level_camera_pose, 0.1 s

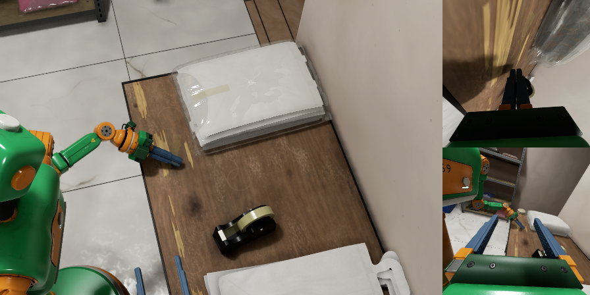R -95 1285 372, -25 7 97, 95 -16 26, 80. L -75 1543 762, 88 46 -16, 47 -72 51, 2. Camera 1567, 3 89 46, 100 -3 0
R476821343475507597595484526080 L481886440588546484547428551002

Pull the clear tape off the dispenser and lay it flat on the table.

L481886441586548485546438564000
